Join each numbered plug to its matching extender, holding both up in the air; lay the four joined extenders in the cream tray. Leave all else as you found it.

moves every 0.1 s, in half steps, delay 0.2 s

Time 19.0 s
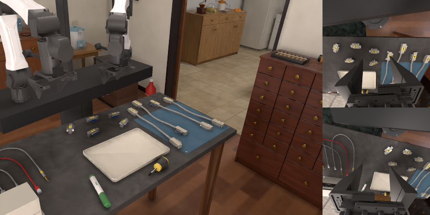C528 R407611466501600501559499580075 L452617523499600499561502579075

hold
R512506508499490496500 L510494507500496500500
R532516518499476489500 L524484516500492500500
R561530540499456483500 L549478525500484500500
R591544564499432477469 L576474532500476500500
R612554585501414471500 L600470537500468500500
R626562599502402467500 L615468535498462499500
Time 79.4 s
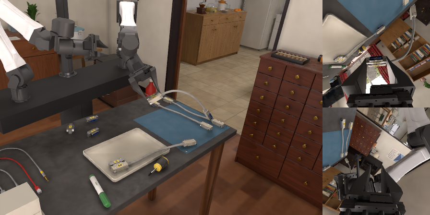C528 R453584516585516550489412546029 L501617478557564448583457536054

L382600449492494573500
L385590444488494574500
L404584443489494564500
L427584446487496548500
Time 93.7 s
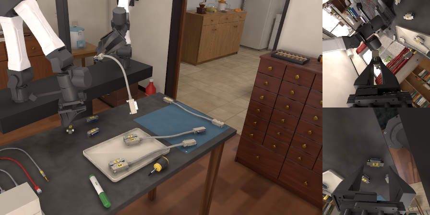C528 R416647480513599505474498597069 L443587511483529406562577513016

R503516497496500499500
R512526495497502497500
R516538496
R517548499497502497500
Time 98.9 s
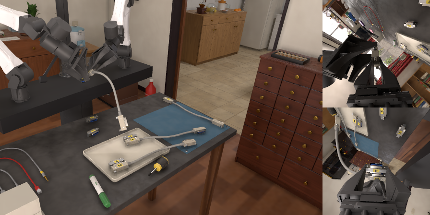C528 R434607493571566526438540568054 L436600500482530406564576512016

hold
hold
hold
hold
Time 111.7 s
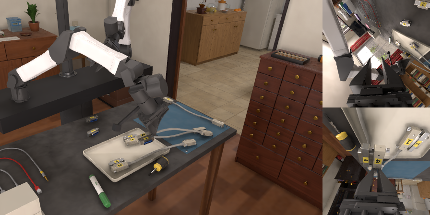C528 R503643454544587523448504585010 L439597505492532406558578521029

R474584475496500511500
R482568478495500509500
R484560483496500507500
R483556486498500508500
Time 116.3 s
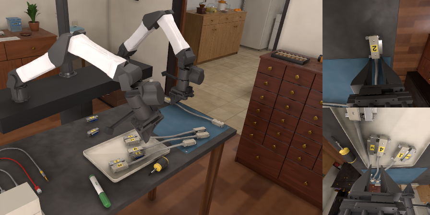C528 R497643450538590523448500585026 L526656555499600500567501574026

R505464497 L481522500500504506500
hold
hold
hold
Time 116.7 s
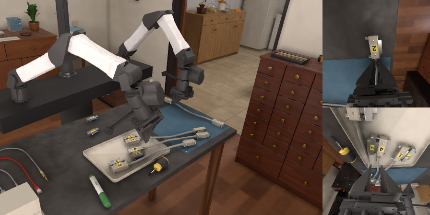C528 R497643450538589523448500585026 L527656555499600500567500574010

R524454516503512482500 L491482495497504503500
R537440536507528471500 L495444488494502500500
R528420567513546464500 L486418483492498500500
R511396595519562458500 L470396474485490500500
R499368625527570454500 L451368454473486498500
R488348643534574450508 L429352432461480497500
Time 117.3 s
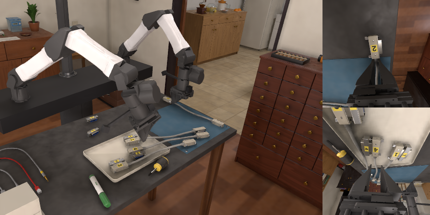C528 R494641456544587521459498591026 L526653555498600500567501574010

R478342648545576449500 L398348416452480500500
R468350645555574450500 L375350409446482504500
R460366643567572453500 L362356405444484512500
R452382644576568456500 L358360404441484515500
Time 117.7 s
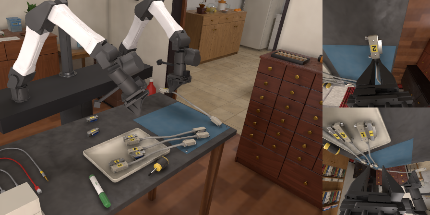C528 R486624479564575519484488598034 L517633546504598482562512577010

R451390646586562457500 L359360400438488519500
R450388650593556457500 L362362399437490520500
R448386649597548457500 L371372404440496519500
R449392647598540459500 L384388414447500517500
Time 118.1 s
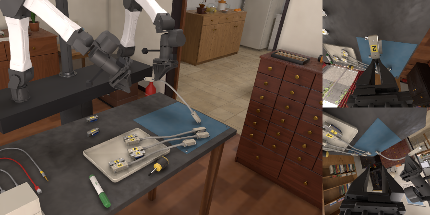C528 R477613497578559521503463593034 L501617537500593463559530575010

R461420634587530468500 L412416438459502512500
R484452614572522478500 L441442459470502508500
R516474584548514486500
R539482556528510490500
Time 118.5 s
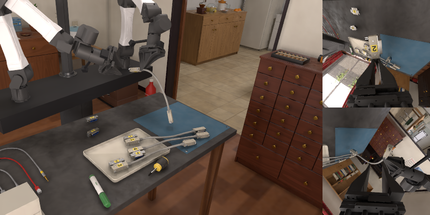C528 R466603521588536530506427569034 L484603527493582444557549566010

R544492532515506492500
R539496516507506496500
R533484508504504493500
hold
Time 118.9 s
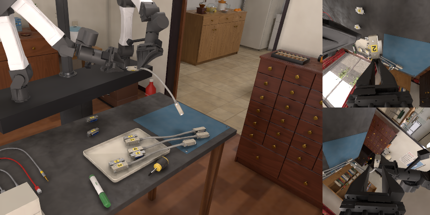C528 R469605528589534532508421561034 L483602526493582443556551565010

hold
R517478505
hold
hold
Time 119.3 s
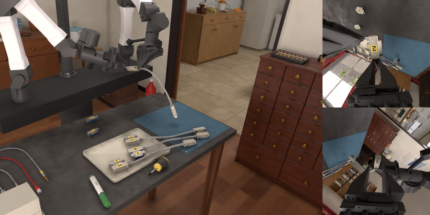C528 R470604528589532532507421561034 L483602526493582443556551566010

R521482506504502493500
R527482508506502494500
R538484514
R549486519508502494500
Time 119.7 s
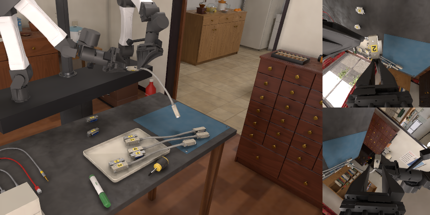C528 R470604528589532532507421560034 L483602526493582443556551566010

R552488522
R550490522
R543492517
R534490512504502495500
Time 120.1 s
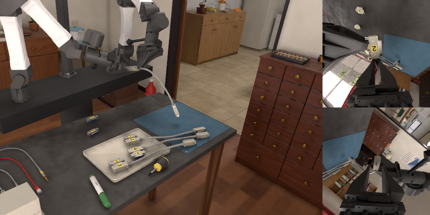C528 R474605530589532532507420559034 L483602526493582443556551566010

R529488509
R523484507
hold
R515484505502502494466
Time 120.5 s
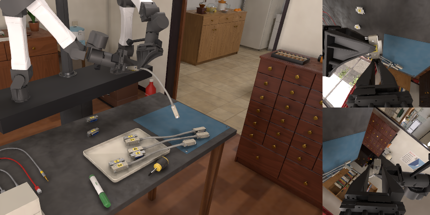C528 R477606531589532533507420559034 L483602526493582443556551566010

R515486505
hold
hold
hold
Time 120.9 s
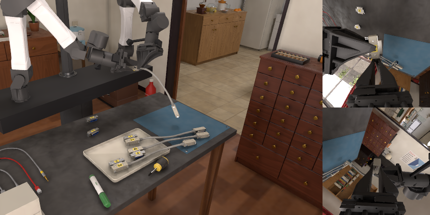C528 R478606531589532533507420559016 L483602526493582443556551566010

hold
hold
hold
hold
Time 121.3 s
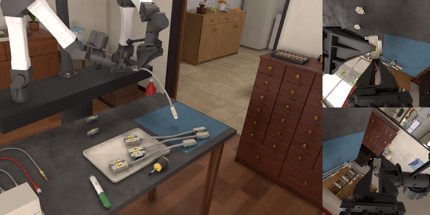C528 R478606531589532533507420559016 L483602526493582443556551566010

hold
hold
hold
hold
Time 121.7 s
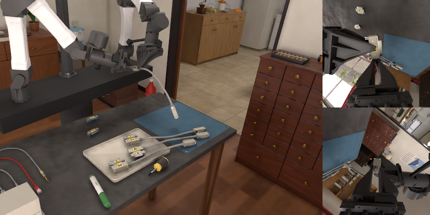C528 R478606531589532533507420559016 L483602526493582443556551566010

hold
hold
hold
hold
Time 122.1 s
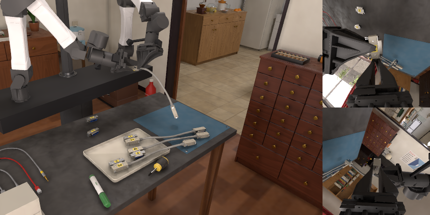C528 R478606531589532532507420559016 L483602526493582442556551566010

hold
hold
hold
hold
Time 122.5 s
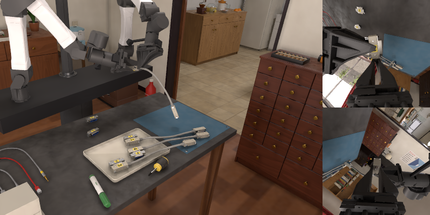C528 R478606531589532532507420559016 L483602526493582442556551566010

hold
hold
hold
hold
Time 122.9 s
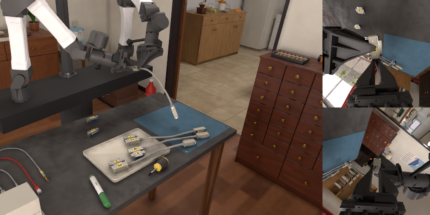C528 R478606531589532532507420559016 L483602526493581442556551566010

L491482489490502499513
hold
L490482491
hold
L489484496
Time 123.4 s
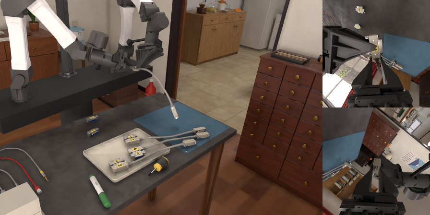C528 R478606531589532532508420559016 L484602525494581442556551565023

L494482506498502501500
R513480504 L498476520501502502500
R507476492502504494500 L498466535503502503500
R500474473501508496500 L504456547506498506500
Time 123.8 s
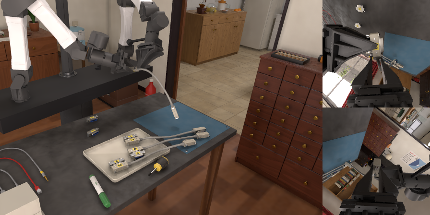C528 R478607531589532532508420559016 L484602525494581441556551565023

R492470443501516498500 L530458551515486507500
R483462411501524498500 L567468548523470507500
R475448371501536498500 L610490538533454508500
R465440347501542498500 L639518526541442510540
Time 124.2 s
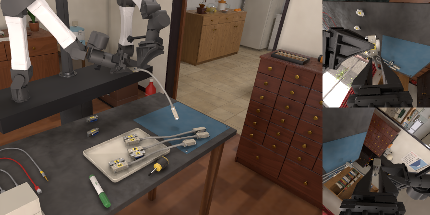C528 R477606527589534529511420559016 L486599531494584446552549570023

R461434342499542498500 L627554501550444513540
R459432341497540497500 L591580482552454514540
R466426337496540493500 L529594452553472512520
R472422332495540488500 L478600428550490509500
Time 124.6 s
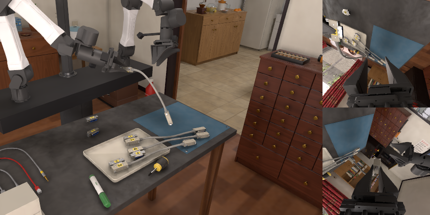C528 R473598505594533511522420556016 L505601530502591459533539586068

R472430326495540488500 L425598410542506505500
R471438322495540490500 L385596404537520503500
R472448320494540492500 L356592422531526501500
R475452317494542494500 L342586441526530497500
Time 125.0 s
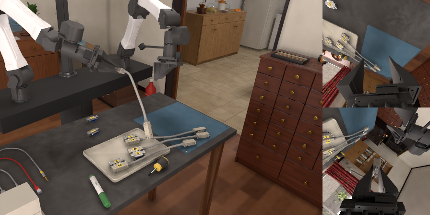C528 R468592479594532488534419549016 L499615518498597477532522592069

R476452313492544493500 L338570448520532496500
R475454308491548495500 L336556448515532492500
R474456306493550496500 L335554458517534491500
R469458307495550494500 L335556470522534490500
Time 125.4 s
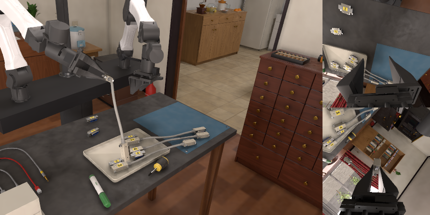C528 R462590452588533465545419538016 L475625510495599488549513586069

R471456322494546492500 L335558479522536490500
R475458344494540492500 L337564486522534490500
R483462384494530492500 L354572485520530489500
R494464423 L377580483516526490500
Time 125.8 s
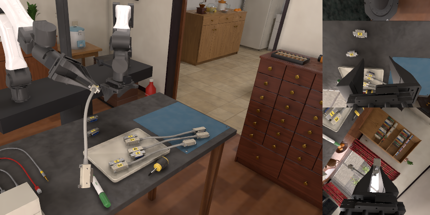C528 R457588427578534447553420527016 L450632504497600495566506575069

R502464453 L417590489511516493500
R507464471492506491500 L457594497508508494500
L485578508
L503558505504498495500
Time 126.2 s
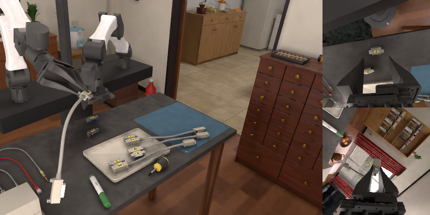C528 R455588419574534441555420523016 L433642503498600501575501566069

R510464482 L506544506
hold
hold
hold
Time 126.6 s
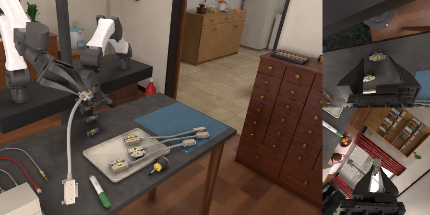C528 R455588419574534441555420523016 L433646503499600500576500565069

hold
L513536504505496497500
L519546500503494497500
L523560499503492497500
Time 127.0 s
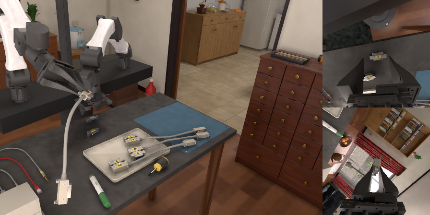C528 R455588419574534441555420523016 L433646502499600500576501565069

L525574499503492497500
L528580504
L524578510
L519568512507494498500
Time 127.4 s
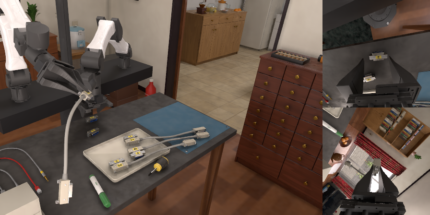C528 R455588419574534441555420523016 L434649501499600499575501566069

L515556511
L512544508505496497500
hold
L512532510
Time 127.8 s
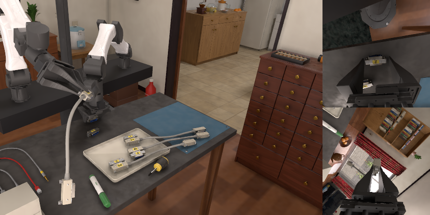C528 R455588419574534441555420523016 L435656502499600500574500567069

L512530510505496497460
L512530510505496497460
L513530512507496498460
L513530512507496496490
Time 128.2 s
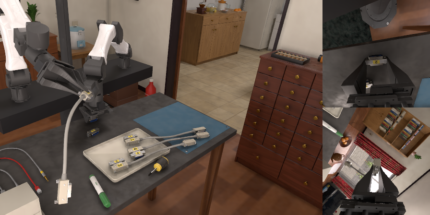C528 R455588419574534441555420523016 L435656502499600500574501567054

L513530512507496496490
L513530512507496496490
hold
hold
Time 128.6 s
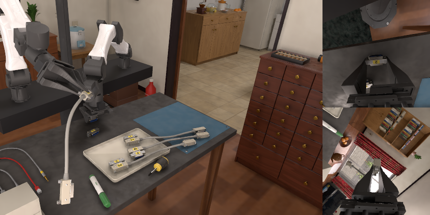C528 R455588419574534441555420523016 L435656502499600500574501567054

hold
hold
hold
R488462492486500490500 L510478495499496498500
R468460501481498488500 L508432481490500499500
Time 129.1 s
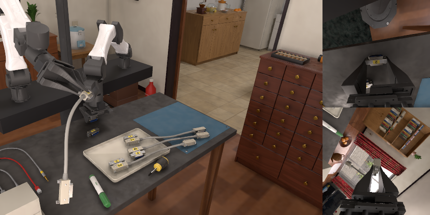C528 R455588419574534441555420523016 L435656502499600500574501567054

R444464512477498487500 L511408485482514503500
R430470531475496486500 L521392492475534507500
R465470565476484484500 L547372504462560509500
R518470600474470484500 L578368526451580508500
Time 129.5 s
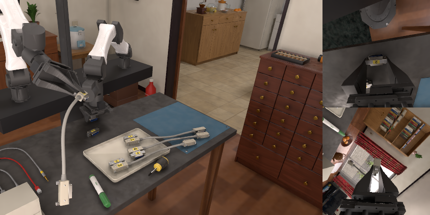C528 R448590420573533440555420522016 L436652502499600499576502565054

R569484624477458487500 L611378547447594503500
R602500644480452490500 L632390561445602496500
R610504659484448491500 L640402570443606487500
R601500663485448489500 L636410575442608478500
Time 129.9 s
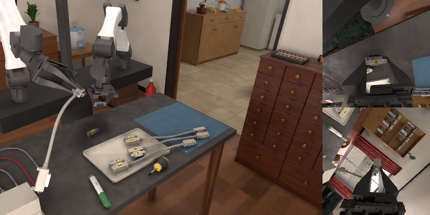C528 R450592433579530447551419530016 L445637508494599485590512542054

R583494666483450486500 L630412582442608470500
R567488671484450483500 L626414580441606461500
R555494676486448483500 L623420577443602455500
R550500677488450486500 L618426572445596448500
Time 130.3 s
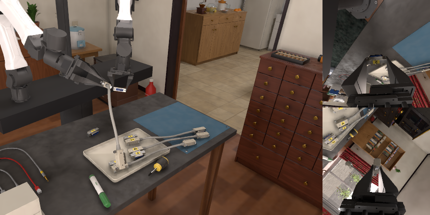C528 R465595462592528473538420545016 L467624524491593465600507495054

R556488680489448482500 L609438569454582446500
R561478684489448480500 L594446562461568448500
R559474690490446478500 L564446536471548458500
R556470691492444477500 L535446509480532469500
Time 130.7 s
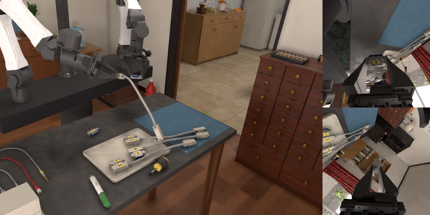C528 R471598490596527499523419555016 L484615537497585448592482464054

R560462686493446475500 L508460488488518484500
R564456674496450472500 L493478481495508494500
R566458646498464472500 L491486481498504499500
R563464616501478475500 L491486481
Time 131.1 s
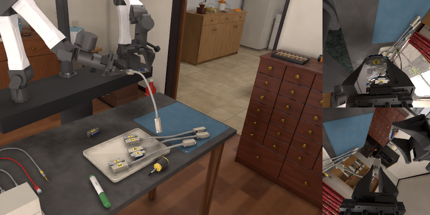C528 R476603517593528524509420559016 L488610539500582443585470456054

R557470580503488478500
R551470551502496480500
R544466526
R538460512503504482500
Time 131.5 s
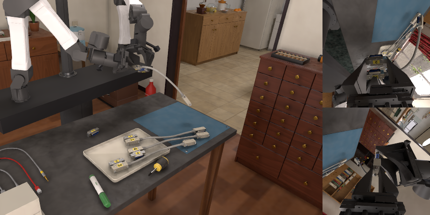C528 R481605532589527536501420559016 L487610538499582443584469455054

R532456504
hold
hold
hold
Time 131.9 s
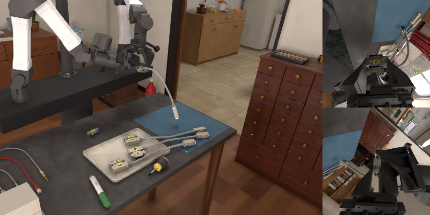C528 R482606533590527535501420560016 L487610538499582443584469455054

hold
hold
hold
hold
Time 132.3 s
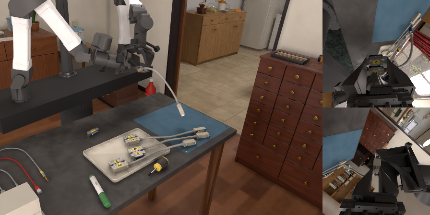C528 R482606533590527535502420560016 L487610538499582443584469455054

hold
hold
hold
hold
